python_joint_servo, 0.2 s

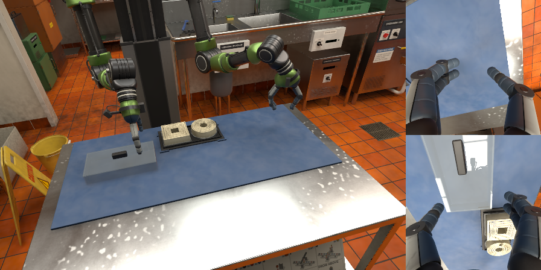R joints -19 6 112 -11 -79 -163, 527 -91 102, 0 1 -100, -100 -1 0, 109, tips 0 -64 146, 12 62 147, -12 63 147. L joints 28 9 107 -23 -83 -147, 483 481 101, 0 0 -100, 42 91 0, 50, tips 0 34 145, 12 -33 146, -12 -33 147. Torso joints 720. Base. Camera 1277 -9 626, -79 16 -59, 24 97 -6
right.servo_j([-0.327, 0.098, 1.950, -0.200, -1.380, -2.847])
right.gripper.move(0.109)
right.move_thumb(0.000, -0.064, 0.146)
right.move_index(0.012, 0.062, 0.147)
right.move_middle(-0.012, 0.063, 0.147)
left.servo_j([0.485, 0.155, 1.873, -0.404, -1.447, -2.565])
left.gripper.move(0.050)
left.move_thumb(0.000, 0.034, 0.145)
left.move_index(0.012, -0.033, 0.146)
left.move_middle(-0.012, -0.033, 0.147)
torso.move(0.720)
base.move(0.000, 0.000, 0.000)

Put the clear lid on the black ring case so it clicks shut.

right.servo_j([-0.255, 0.111, 1.927, -0.160, -1.356, -2.910])
left.servo_j([0.484, 0.155, 1.874, -0.404, -1.447, -2.566])
